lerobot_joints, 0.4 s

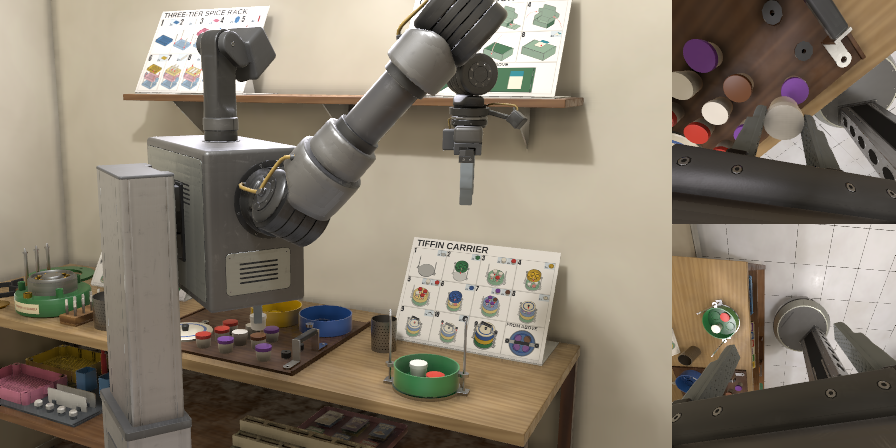R joints 151 34 -121 118 -74 46 -154, 412 -263 516, 0 0 -100, -64 -77 0, 110. L joints 85 71 -117 138 -68 -25 128, 279 397 121, 0 -1 -100, -41 -91 1, 41. Torso joints 813. Camera -431 -1314 715, 47 86 -19, 88 -48 0
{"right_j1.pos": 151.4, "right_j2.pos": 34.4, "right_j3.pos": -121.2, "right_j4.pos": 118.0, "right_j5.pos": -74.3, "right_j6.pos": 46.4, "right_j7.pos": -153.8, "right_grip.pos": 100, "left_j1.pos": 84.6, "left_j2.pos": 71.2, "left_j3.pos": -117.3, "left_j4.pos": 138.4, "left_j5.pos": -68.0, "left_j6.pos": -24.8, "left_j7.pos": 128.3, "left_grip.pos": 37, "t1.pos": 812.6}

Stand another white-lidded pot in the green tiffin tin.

{"right_j1.pos": 151.0, "right_j2.pos": 34.7, "right_j3.pos": -121.1, "right_j4.pos": 118.6, "right_j5.pos": -73.9, "right_j6.pos": 45.8, "right_j7.pos": -153.2, "right_grip.pos": 100, "left_j1.pos": 92.6, "left_j2.pos": 52.4, "left_j3.pos": -115.5, "left_j4.pos": 136.6, "left_j5.pos": -72.1, "left_j6.pos": -15.5, "left_j7.pos": 148.0, "left_grip.pos": 28, "t1.pos": 816.8}
